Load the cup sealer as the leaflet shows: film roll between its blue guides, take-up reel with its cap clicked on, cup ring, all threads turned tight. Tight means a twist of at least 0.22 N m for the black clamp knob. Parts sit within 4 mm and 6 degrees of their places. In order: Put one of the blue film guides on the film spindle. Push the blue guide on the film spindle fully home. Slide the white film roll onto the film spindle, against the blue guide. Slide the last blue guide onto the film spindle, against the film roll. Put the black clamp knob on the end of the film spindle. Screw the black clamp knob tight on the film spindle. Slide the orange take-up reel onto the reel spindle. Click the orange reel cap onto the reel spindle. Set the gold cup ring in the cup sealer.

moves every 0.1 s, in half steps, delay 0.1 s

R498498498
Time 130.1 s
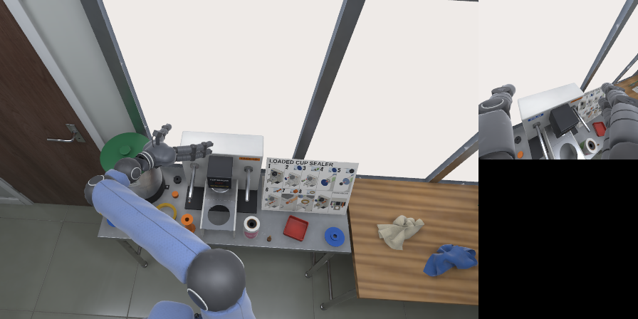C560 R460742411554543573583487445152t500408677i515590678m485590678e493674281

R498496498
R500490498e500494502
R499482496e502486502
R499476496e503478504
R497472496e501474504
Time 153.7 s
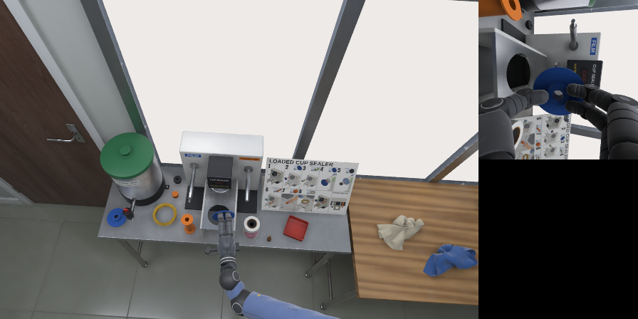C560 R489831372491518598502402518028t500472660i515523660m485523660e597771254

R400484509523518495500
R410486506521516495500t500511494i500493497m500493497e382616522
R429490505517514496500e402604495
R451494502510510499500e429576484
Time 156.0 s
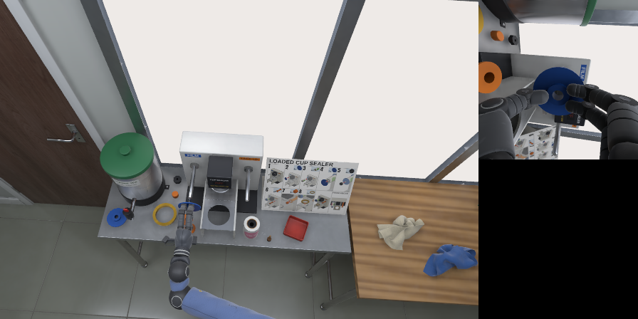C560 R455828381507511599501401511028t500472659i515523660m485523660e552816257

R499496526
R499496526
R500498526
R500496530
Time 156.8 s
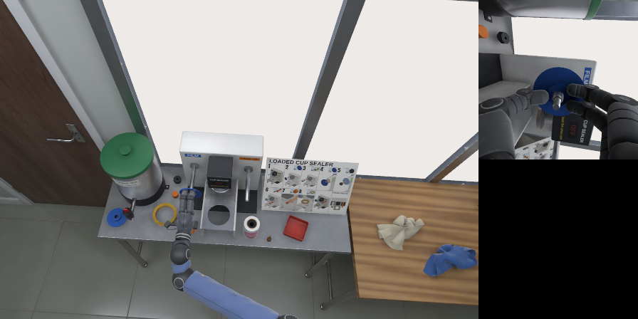C560 R456828398507511599500401511028t500473659i515523660m485524660e548815262

R501496555e497484526
R501496538
R500498518
hold
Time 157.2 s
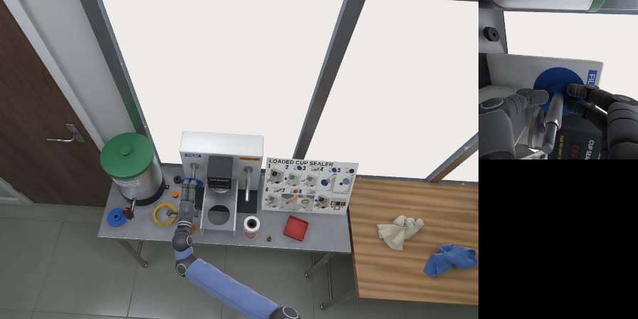C560 R456828409507511599500401511028t500473659i515523660m485524660e546812268

hold
Rt500508496i500494498m500494498
R498496498500500502500t500503498i500498499m500498499
Rt500499500i500501500m500501500
Rt500498500i500502500m500502500
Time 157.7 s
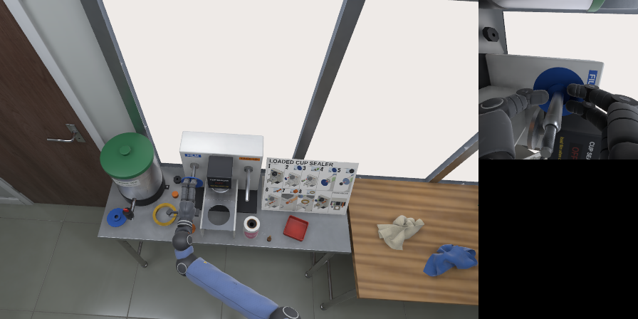C560 R456828409506511599501401511028t500473659i515523660m485524660e546812268

R495498491t500496500i500504500m500504500
R494498485500500498500t500495500i500505500m500505500
R486500482500504498500i500506500m500505500
R478504485500508498500t500498500
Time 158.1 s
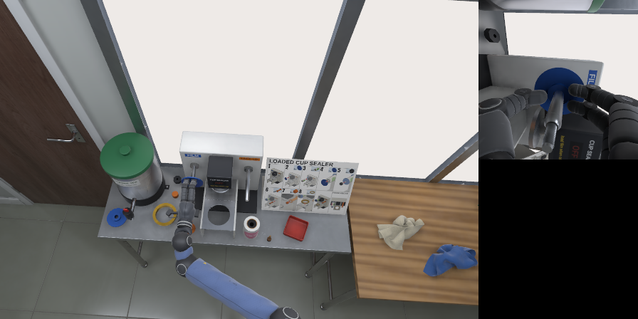C560 R456828408506511599501401511035t500469659i515527660m485527660e546812268

R465510489500516500500
R460514497500520500500
R461514503500520500500
R471510508500518500500t500501500e414530507
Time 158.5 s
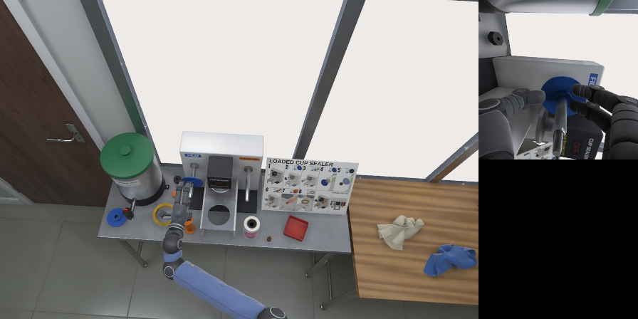C560 R450830406515511598502401511041t500467659i515531661m485530660e533818269

R484504514e436526495
R495500524e466514497
R503496535e484498512
R503496541e491490523
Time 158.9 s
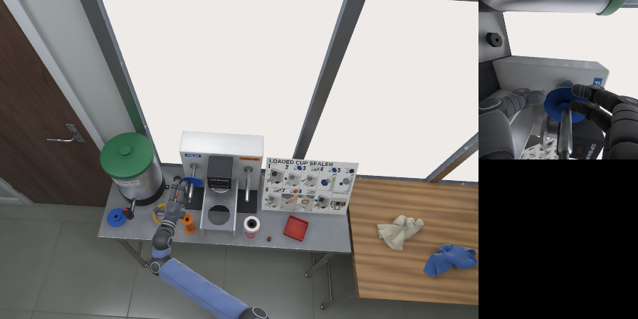C560 R447832409523512597503401511040t500468659i515531661m485530660e520823269

R500496544e491486525
R498498544e491486523
R499496540e491488521
R501496534e493490519
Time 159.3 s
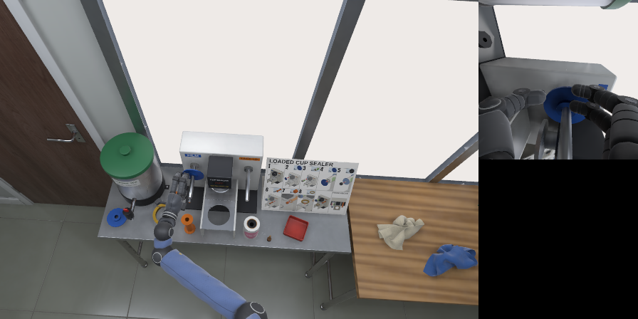C560 R448832419524511597503401511040t500468659i515531661m485530660e518821274

R501496524e496492514
R500498514e497494510
R499496506
hold
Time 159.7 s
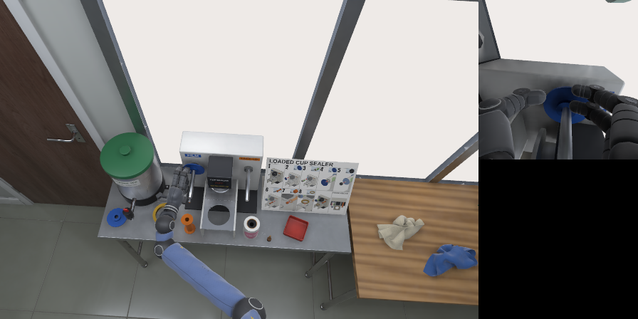C560 R448832425524511597503401511039t500468659i515531661m485530660e516819276

R498498502
hold
Rm500502502
R498498498t500496500i500504500m500506502
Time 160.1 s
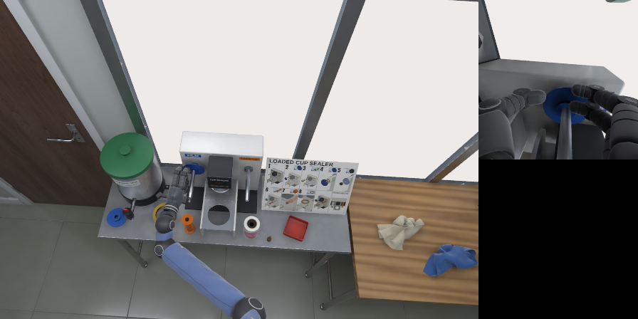C560 R448832425523511597503401511039t500468659i515531661m485529659e516819277

R496498485t500493506i500512512m500517515
R496496469t500484516i500517517m500526521
R500494443498498502500t500479517i500516513m500528518
R510494427497494508500t500483511e552510461
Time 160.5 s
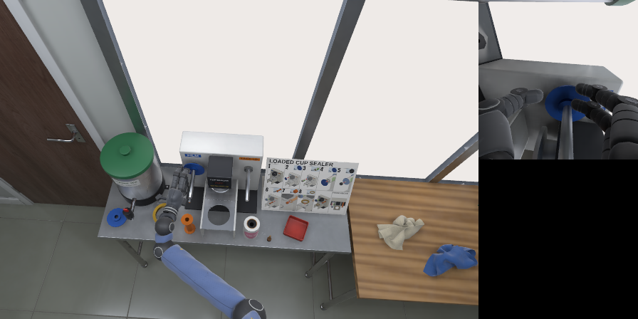C560 R448832422523511597503401511058t500460666i515542671m485540671e517820275

R532496413492490515500t500490504i500508503m500505501e592504444
R554496412489486521500t500494501i500506502m500498499e624494430
R568496416486484526500t500500499m500496498e644480420
R573498423486484528500t500501499e648466417
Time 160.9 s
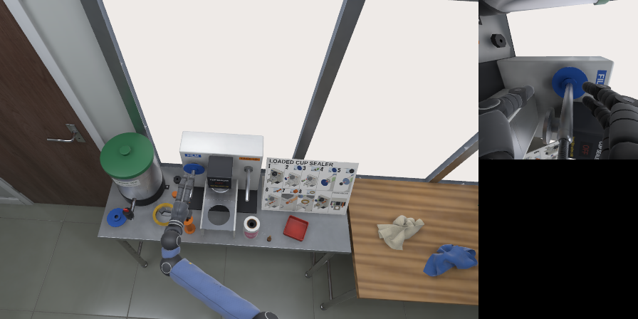C560 R454832406515519597512402517091t500442677i515555678m485558680e535822263

R574500429486484528500e649454415
R574504433484484526500e647442415
R577506436482484528500e645428415
R581506438482484530500e639414416
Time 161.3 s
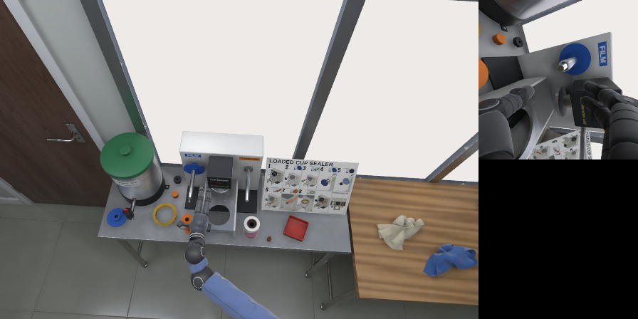C560 R469833391500531595529409530089t500443677i515556678m485555678e564813246

R585510439482486532500e632402421
R587514441480488532500e621394429
R588516445478488531500e608390436
R590518448476490531500e593390442
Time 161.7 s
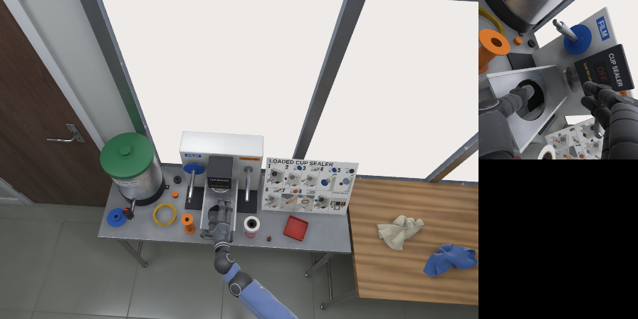C560 R487836378484541590544422544089t500443676i515556678m485555678e590795230

R589520451475494533500e580396448
R585524455475496533500
R584526459476498531500
R581528465476500531500
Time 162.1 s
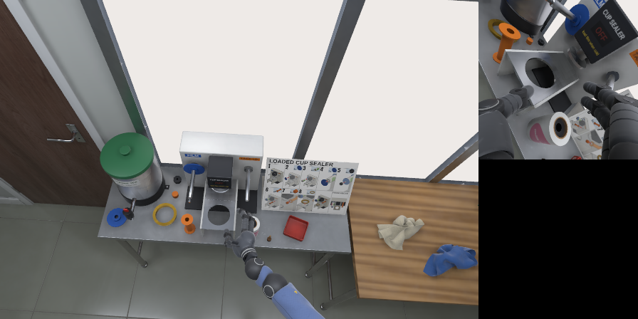C560 R505841368470550581558442557089t500443676i515556678m485555678e606775218

R575530468476502531500
R568534473476504531500
R563534478476506529500
R557534483476510529500
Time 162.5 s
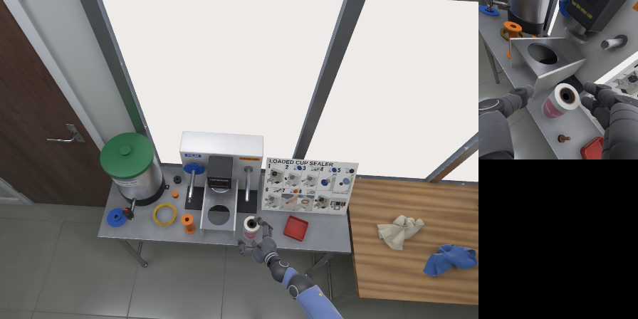C560 R522848361459555573570468564089t500443676i515556678m485555678e613764211

R546536488478510527500e504490497
R533538494481510524500
R520532501486508516500
R505522505491506509500
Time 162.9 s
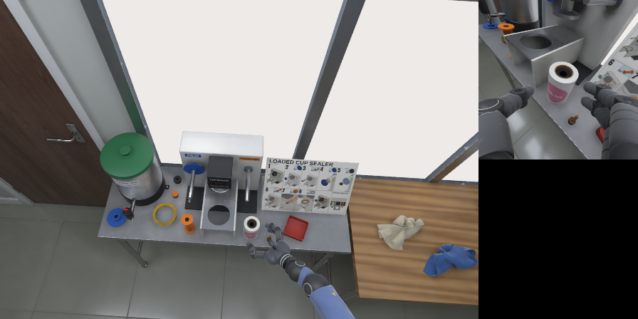C560 R532856359452557567578493562089t500443676i515556678m485555678e614761210

R499510506496504503500
hold
R496498499
hold
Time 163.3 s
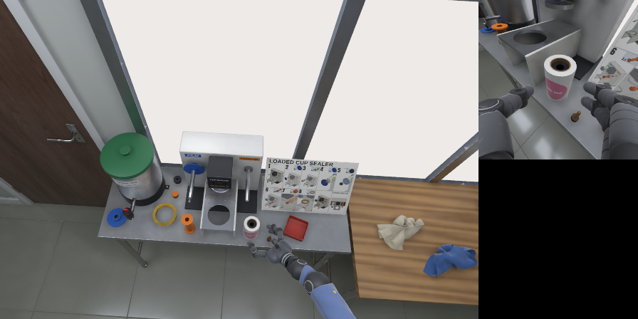C560 R533860360451558566580500560089t500443676i515556678m485555678e613764211

hold
R493502505
R488508515
R480518526
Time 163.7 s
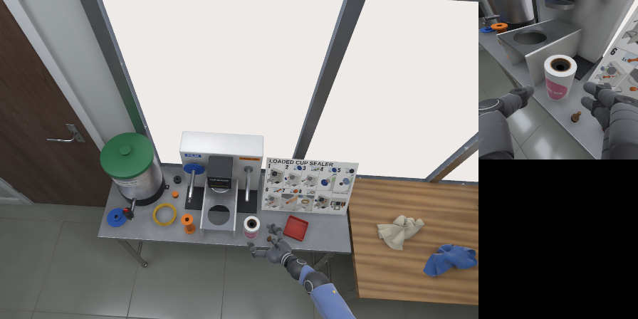C560 R532861361451558566580500560089t500443676i515556678m485555678e612765212

R475524533
R473526533500500500500
R474524531
R476520527
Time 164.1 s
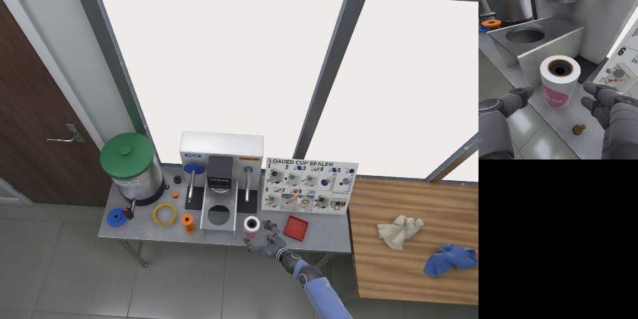C560 R528866367451558565580500560089t500443676i515556678m485555678e608773217

R481516524
R486510514
R491506507
hold
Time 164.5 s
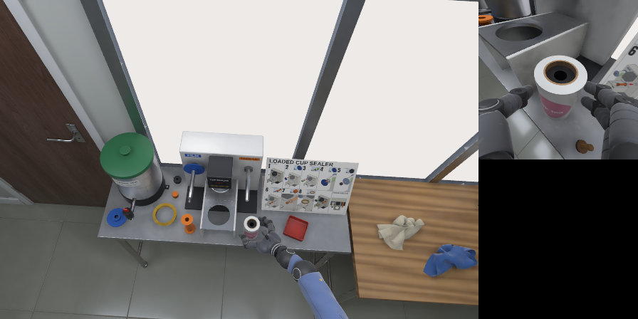C560 R524870372451558566580500560089t500443676i515556678m485555678e604779221

R496498499
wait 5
R498496500
hold
R498496498
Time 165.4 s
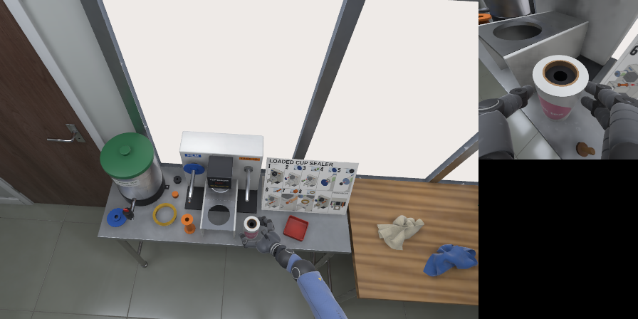C560 R524871373451558566580500560089t500443676i515556678m485555678e603779222

hold
Rt500504500i500496500m500496500
Rt500505500i500495500m500495500
Rt500505500m500495500
Rt500505500i500495500m500495500
Rt500505500i500495500m500495500
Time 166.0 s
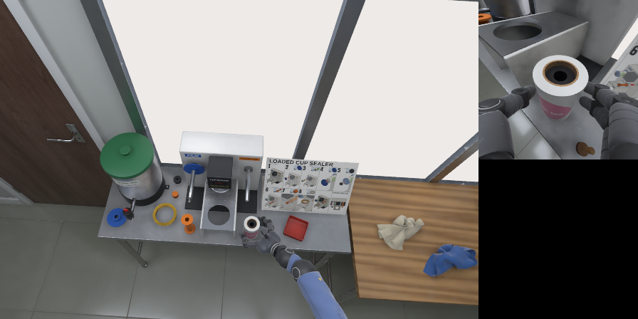C560 R524871373451558566580500560081t500448676i515552678m485551678e603779222

Rt500505498i500495499m500495498
Rt500505495i500495496m500495496
Rt500505493i500495494m500494493
Rt500505493i500495493m500495493
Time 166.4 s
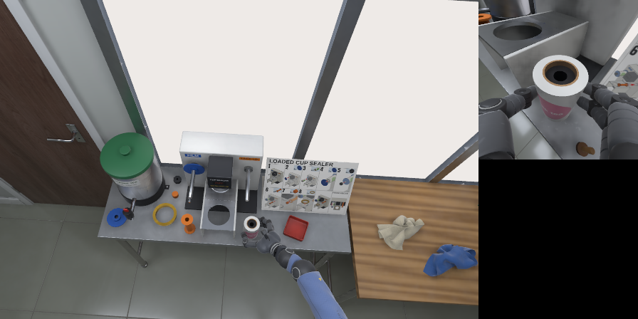C560 R524871373451558566580500560069t500454675i515546677m485545676e603779222

Rt500503500i500498500m500498500
Rt500511501i500493502m500494503
Rt500518499i500487502m500489502
R498494498t500520496i500484499m500485499
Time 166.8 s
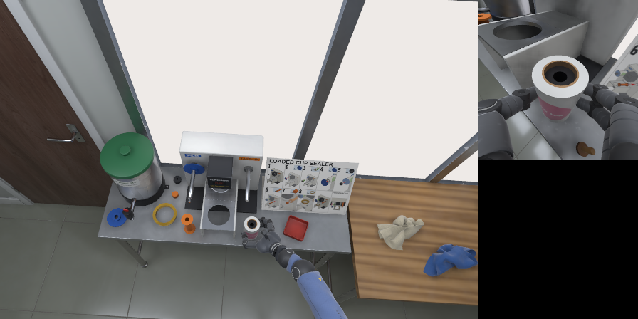C560 R524871373451558566580500560066t500455672i515544674m485543673e603779222

R498488500i500484497m500485497
R498480498502498500500t500519495e508486501
R500462488506496497500
R499446476509494491500
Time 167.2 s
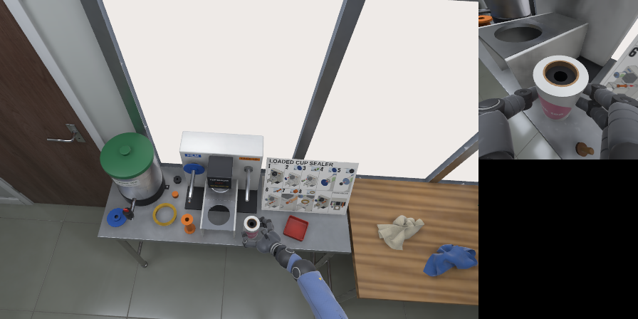C560 R524869373451557566580500560064t500457672i515543676m485542675e604778222

R497432461516488486500
R492428453521484481500
R489430448523482477500
R482434453525480477500
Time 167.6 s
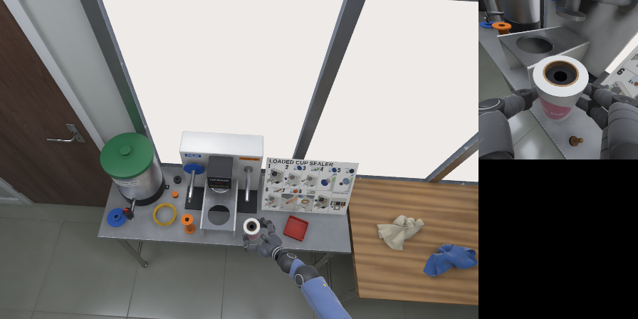C560 R524857366452555568574485565063t500457672i515543676m485542675e610768215

R477442459523480477500
R471446464523480477500
R464450467523480477500
R460454470523480477500
